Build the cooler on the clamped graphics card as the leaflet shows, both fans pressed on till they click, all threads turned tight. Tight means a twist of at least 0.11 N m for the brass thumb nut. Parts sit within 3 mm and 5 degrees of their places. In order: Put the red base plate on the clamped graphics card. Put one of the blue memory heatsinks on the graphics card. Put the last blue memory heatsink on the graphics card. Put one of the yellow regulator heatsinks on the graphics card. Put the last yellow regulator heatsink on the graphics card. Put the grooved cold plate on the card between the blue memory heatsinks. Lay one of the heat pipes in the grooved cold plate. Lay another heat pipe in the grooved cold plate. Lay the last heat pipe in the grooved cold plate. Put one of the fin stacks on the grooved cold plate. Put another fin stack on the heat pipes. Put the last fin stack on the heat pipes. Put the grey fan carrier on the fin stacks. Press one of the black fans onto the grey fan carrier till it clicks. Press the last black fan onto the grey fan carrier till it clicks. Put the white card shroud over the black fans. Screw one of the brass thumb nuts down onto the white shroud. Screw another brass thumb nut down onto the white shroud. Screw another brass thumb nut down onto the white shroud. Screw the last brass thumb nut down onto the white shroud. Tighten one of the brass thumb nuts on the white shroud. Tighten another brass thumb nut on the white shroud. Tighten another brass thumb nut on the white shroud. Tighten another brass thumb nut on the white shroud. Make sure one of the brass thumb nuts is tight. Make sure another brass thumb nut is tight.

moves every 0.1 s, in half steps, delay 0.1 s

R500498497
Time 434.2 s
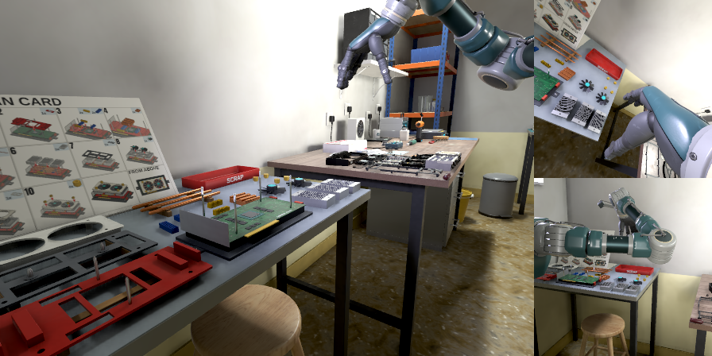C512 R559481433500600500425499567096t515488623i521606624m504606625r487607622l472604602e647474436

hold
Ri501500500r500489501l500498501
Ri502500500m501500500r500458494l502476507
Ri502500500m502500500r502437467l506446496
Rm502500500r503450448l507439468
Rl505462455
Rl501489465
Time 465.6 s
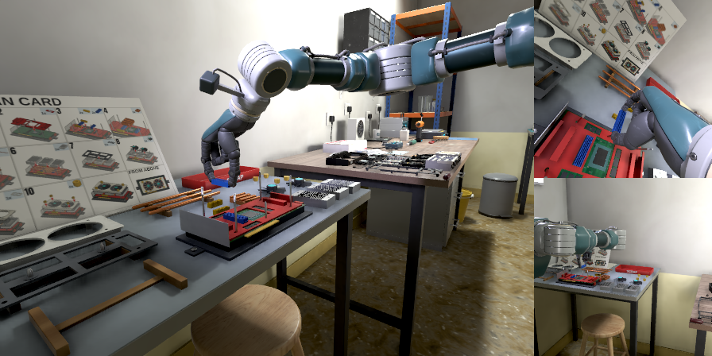C512 R483529391498600500423498564029t515516624i515577625m506544563r490541557l478541552e575479422

R577538497500496497500m500501499r500502499
R550552496
R524546497500498500500
R509530498500498500500
hold
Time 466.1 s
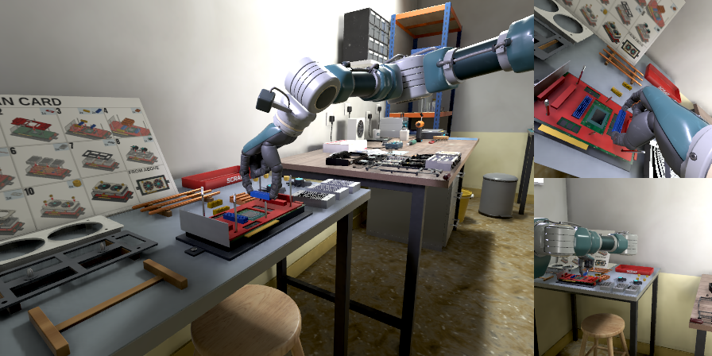C512 R497538391498600500422498562030t515516624i515577625m506545562r490543556l478541551e584484426

hold
hold
R500500497
R500504497
R499510496
R500512497499498498500
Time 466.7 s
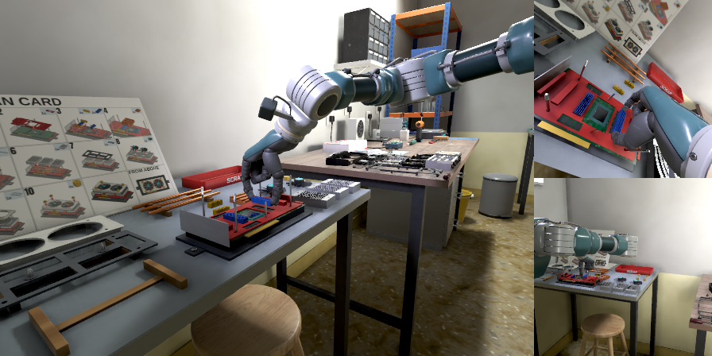C512 R497540390499600500421499562030t515516624i515577625m506545562r490543556l478541551e584485426

R500512497
R500510500500500500500
R499510498
R500506497
R500500497
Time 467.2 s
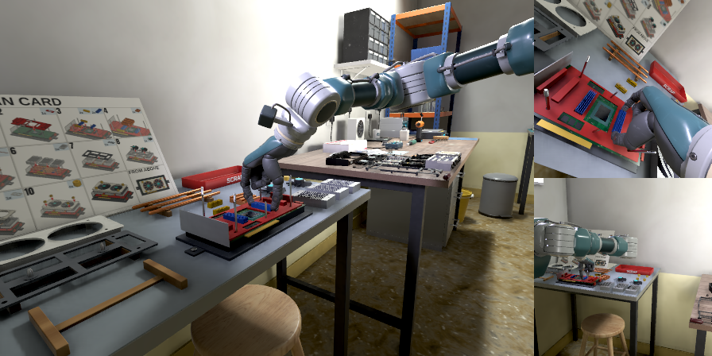C512 R497542390499600500421499561029t514517624i514577625m506545562r490543556l478541551e584486426

hold
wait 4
Rt500508499i502492499
Rt500504500i501496500
Rt500499500i499500500
Ri499501500
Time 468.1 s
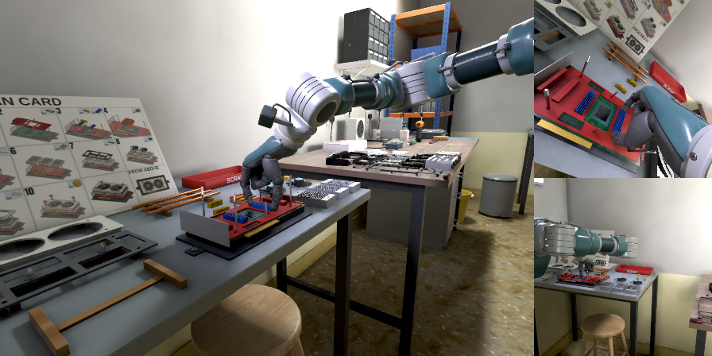C512 R497542390499600500421499561031t514516624i515578625m506545562r490543556l478541551e584486426

Rt500499500i499502500
Rt500498500i500502500
Rt500497500i500503500
Rt500496500i500503500
Ri500503500
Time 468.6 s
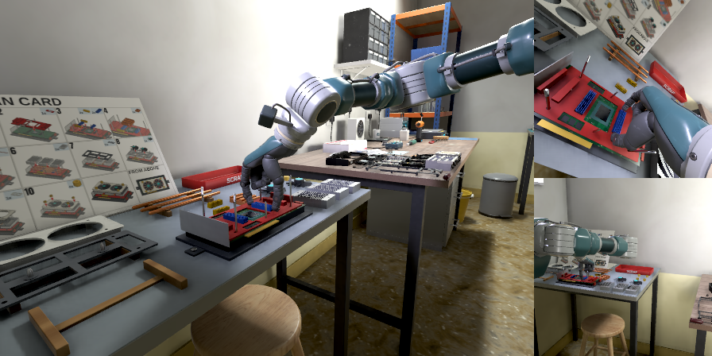C512 R497542390499600500421499561036t514512624i514581625m506545562r490543556l478541551e584486426

Ri500503500
hold
R500490497
R500478497i501501500
R500468497i501499500m500499503r500499502l500499501
R500470497t501501500m500499506r500497503l500499504
R500480497r500498506l500499503
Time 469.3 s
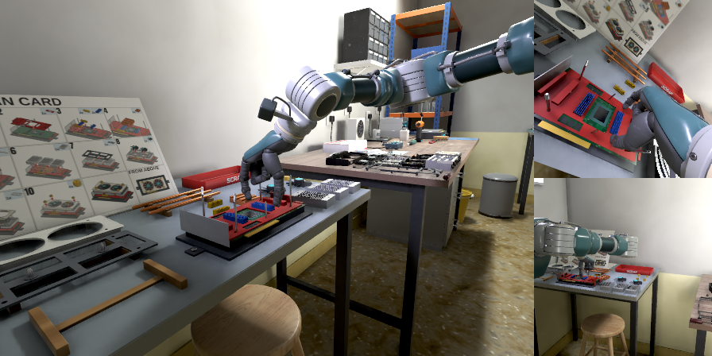C512 R497538390499600500421499561038t514511624i515583625m506544564r490542557l478541552e584484426

R500490497i500499500m500500506r500499504l501499505
Rm500500506l501499504
Rr500500502l501499504
Rm500500503l500500502
R499496498t500503500i500497500r500500504
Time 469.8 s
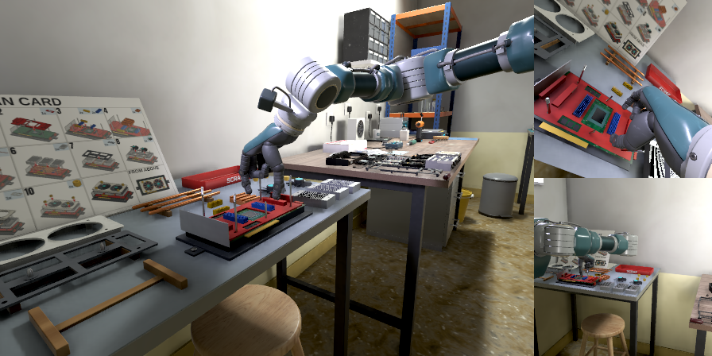C512 R497536390499600500421499561036t515512624i515582625m506544573r490540563l479539559e584483426

R494486502t500508500i500491500l500500501
R482474510502502499500t500511500i500488500
R460472524502506499500t500511500i500488500
R439478540500508500500t500510500i500495500e470486484
R423496552500508500500t500503500i500495500e465494478
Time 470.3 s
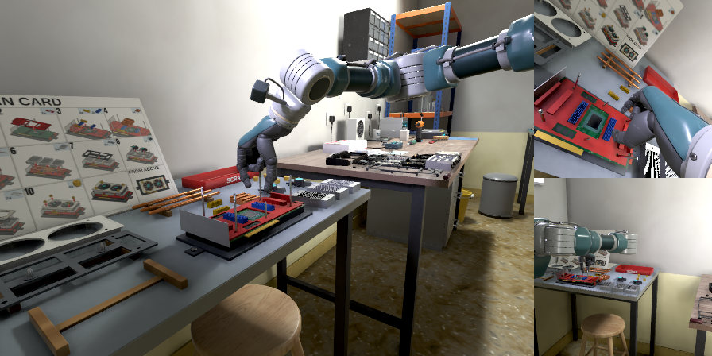C512 R492532394500600500423500563018t515523624i515569625m506544574r490540566l479539560e580481425

R421514556501508502500t500503500e459504472
R438540541500508500500t500502499i500496499e464520471
R461556526501506502500t501507498i501492498m500500497r500500497l500500498e475524477
R482554510501504502500t500501500i500499500m500500501r499500500l501500500e486528483
R495538504501504502500t500503500i500497500m500499500r500500499l500500499e491520489
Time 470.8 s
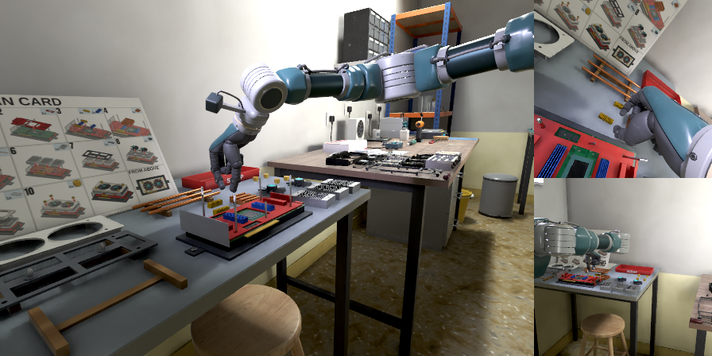C512 R477539405500600500426500568007t516530623i516562624m506544572r490540565l478539559e573484419

R499518498t500505499i500496499m500500497r500500497l501500497
Rt499498501i499502501m500500501r500500501l500500501
hold
Rm500500502r500500502l500500502
Rm500500501r500500501
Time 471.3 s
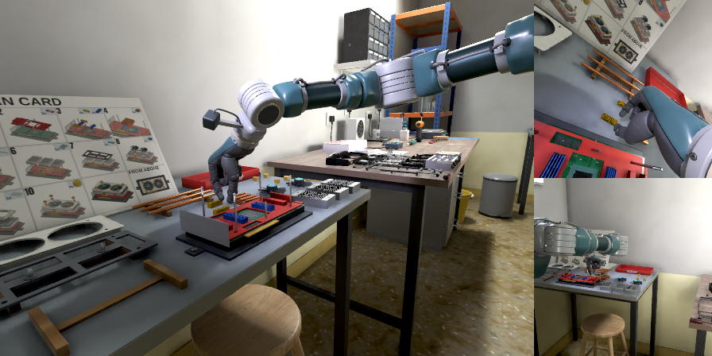C512 R476543405499600500427500569010t515529625i515565626m506543574r490540566l479539560e573485418

R502506499
R502516499
R502524499
R502522499
R500514497
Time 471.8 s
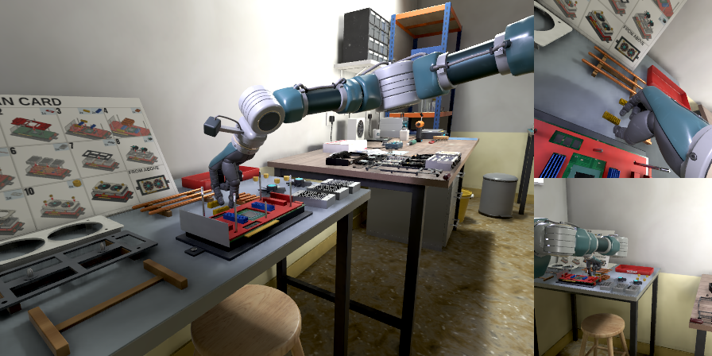C512 R477546405499600500427500569011t515528625i515565626m506543574r490540566l479539560e573487418

R500506497
R500502497
hold
hold
Rt500505500i500495500
Rt500507500i501493500
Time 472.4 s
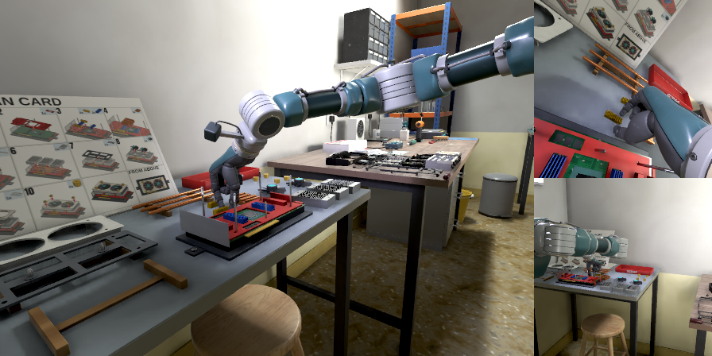C512 R477548405499600500427500569011t515528625i515565626m506543574r490540566l479539560e573488418

Rt500507500i501493500
Rt500506500i501493500
Rt500502499i500497499
Rt501506498i501493498m500500499r500500499l500500499
Rt501510496i502490496m500500497r500500497l501500497
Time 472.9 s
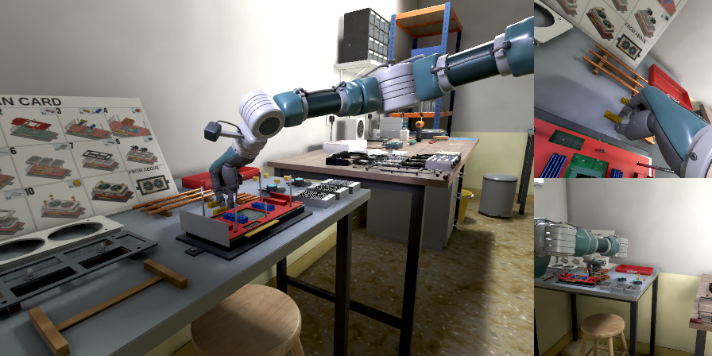C512 R477547405499600500427500569002t515534625i516558626m506543574r490540566l479539560e573488418

hold
R500494497t501510497i502490496m500500497r500500497l501500497
R500480497i501490497m500500497r500500497l501500497
R501462492500498500500m500500497r500500497
R503440476500496500500
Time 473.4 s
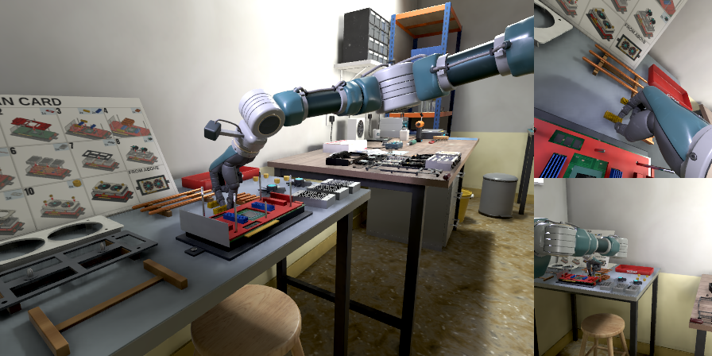C512 R477545405499600500427499569000t515535624i516557626m506543570r490540561l479539555e573486418

R505428454500494500500m500500497r500500497l500500498
R508428427500492500500e485466495
R510448409502490499500e478470487
R508488416502492499500m500500497r499501498l500501499
R507526435500494500500
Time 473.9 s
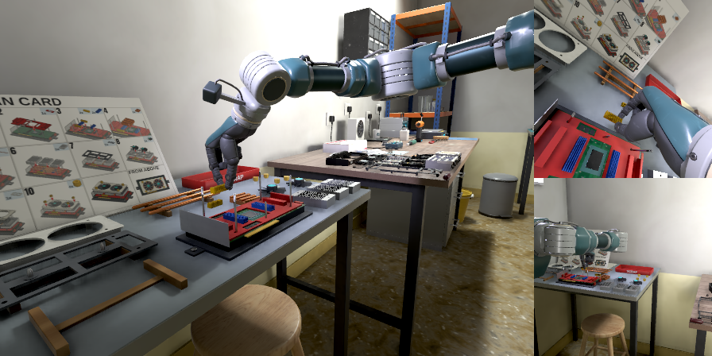C512 R478531390499600500423499564000t515535624i516557626m507544566r491540558l479539553e569480417

R505544466499496498500
R504536486m500501498r500502499l500501499
R502518496500498500500
R500506497
hold
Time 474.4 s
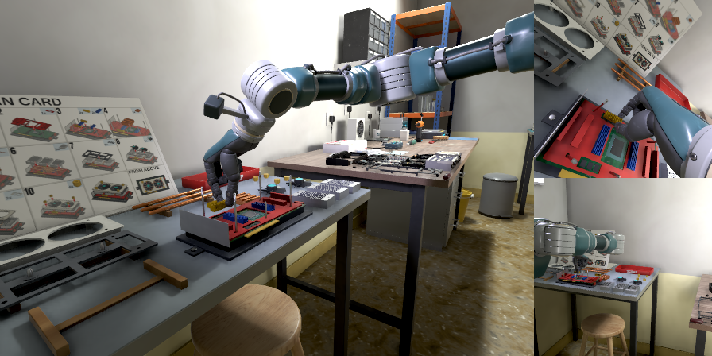C512 R479538384500600500421500562001t515535624i516557626m507545563r490542556l478541551e569484415

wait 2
R502502499500502503500
R502506499500506506500
R503510500502506506500
R502510499
R500510497
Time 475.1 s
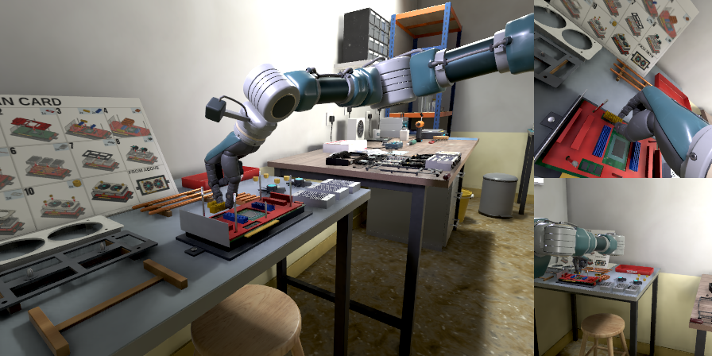C512 R479539385496600501423497564001t515535624i516557626m507545563r490542556l478541551e569486415

R500510497
R500510497
R502508499
R500506497
hold
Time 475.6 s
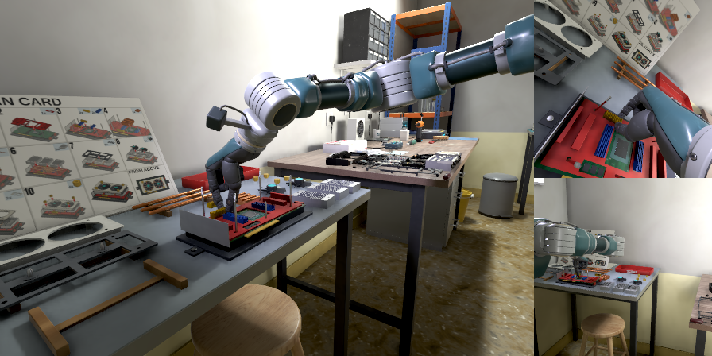C512 R479542384496600501423497564001t515535624i516557626m507545563r490542556l478541551e569487415

R500500497
hold
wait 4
Rt501505499i501495498
Rt500499500i500499500
Ri500501500
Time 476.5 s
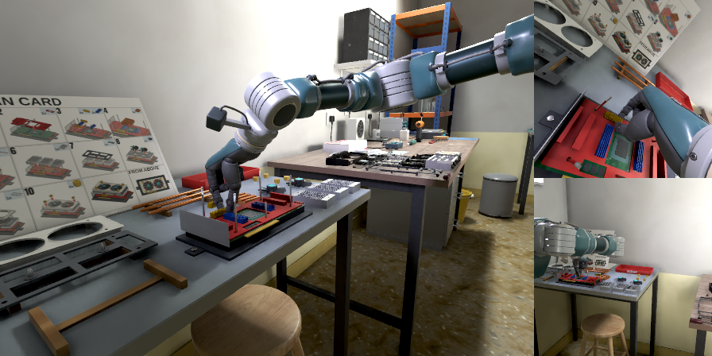C512 R479542384496600501423497564001t515535624i516558626m507545563r490542556l478541551e569487415

R502500499t500498500i500501500
Rt500498500i500502500
Rt500497500i500503500
Rt500495500i499504500
Rt500495500
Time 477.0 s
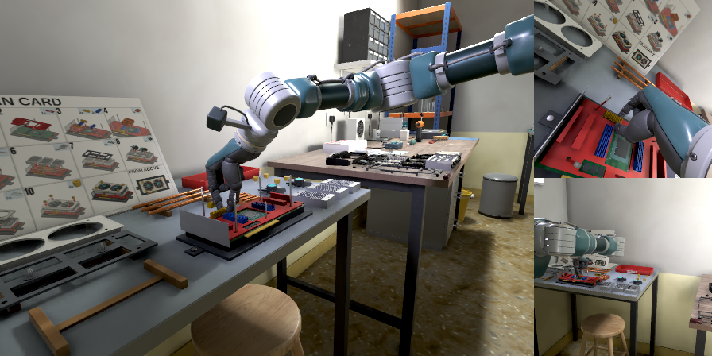C512 R479542385496600501423497564005t515532624i516561626m507545563r490542556l478541551e569487415

Rt500495500
hold
R500492497
R500478497
R495462507t500501500i500501499m500500502r500499502l500499502
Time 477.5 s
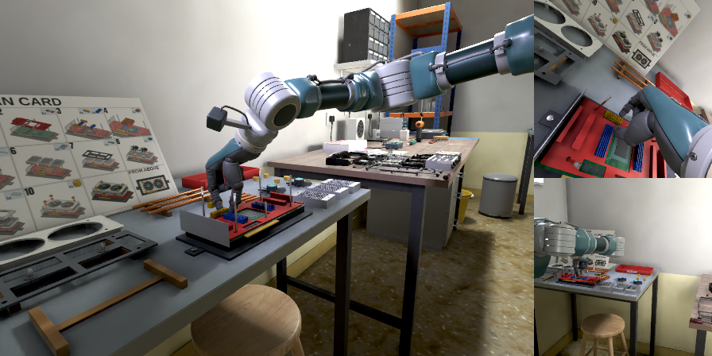C512 R479541384496600501423497564012t514527624i515563626m507545563r490542556l478541551e569486415

R489454523500498500500t500503500i500500499m500499505r500499504l500499503
R477460547499498498500m500499504r500499503
R466480570499496498500t500503500m500499507r500499506l501499505
R457500588499496498500i500499500m500500504e498492501
R457514594500496497500m500501504r500500504l501499504e497498497
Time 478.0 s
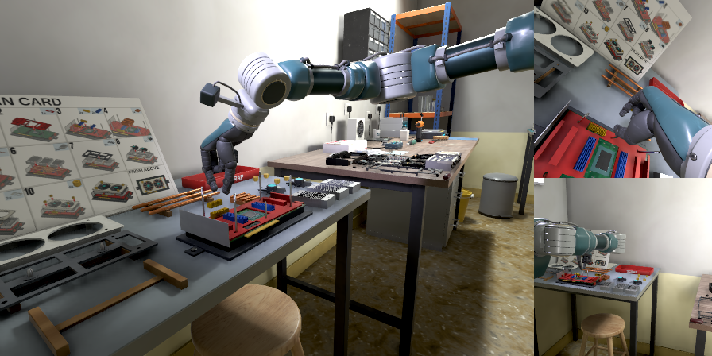C512 R474533395497600500422498562008t515530624i515564625m507543570r490540562l479539556e570482417

R461524582502496499500m500500502r500500502l500500502e492506491
R470536563500496500500m499500502r500500502e489518488
R480538541m499500502l500500501e489520488
R489534521500498500500m500500502e494516490
R497522505
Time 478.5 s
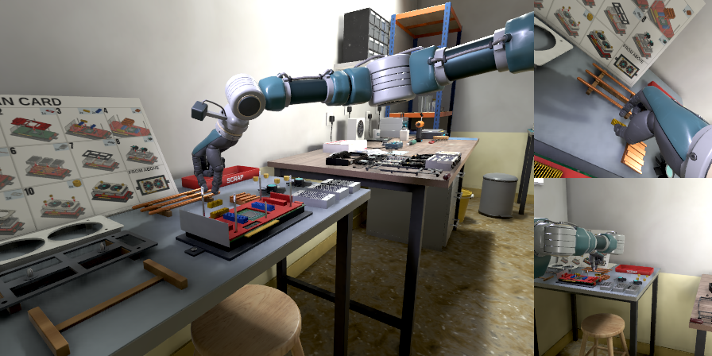C512 R466540412499600499420499560007t515531624i515563625m506543573r490540566l479539559e568485415

Rm500500501
R502502499
hold
hold
R500510497t501497500i500502500
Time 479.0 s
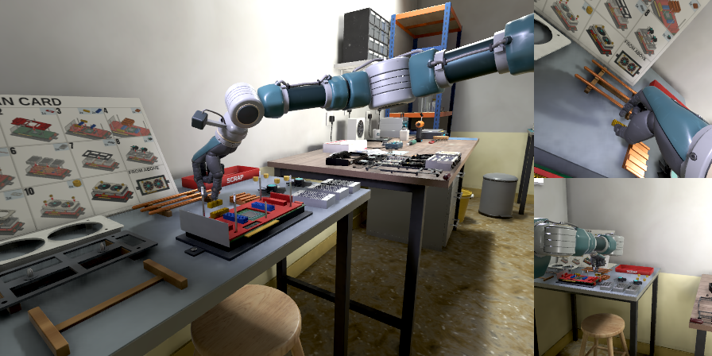C512 R466543413499600500420499560007t515531624i515563625m506543574r490540566l479539560e568486414

R502520496
R502524496t500498500i500502500
R500520497
hold
hold
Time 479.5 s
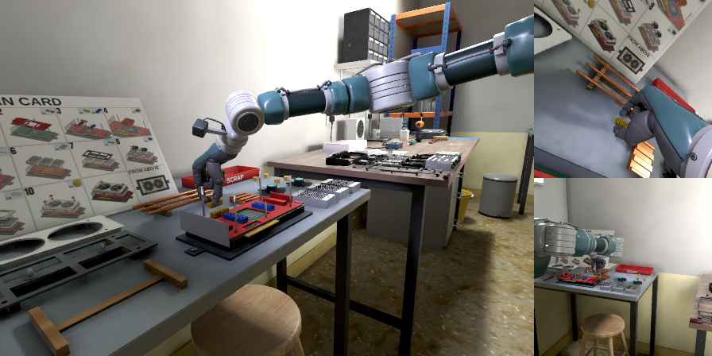C512 R466547413499600500420499560011t515528624i515565625m506544574r490540566l479539560e568488414

hold
Rt500503500i500498500
Rt500505500i500495500
hold
Rt500504500i500495500
Rt500504500i501495500
